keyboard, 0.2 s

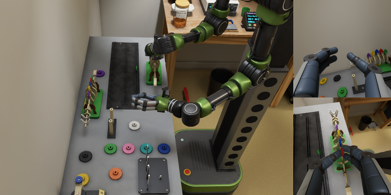R 93 921 1210, 15 77 62, 99 -9 -12, 0, tips 0 -8 144, 12 8 146, -12 9 146. L -9 818 779, -99 -12 1, -3 34 94, 22, tips 0 20 145, 12 -19 147, -12 -19 147. Base. Camera 1945, 4 72 70, 100 -5 0

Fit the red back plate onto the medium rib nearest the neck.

R> a1 f3 L> x1
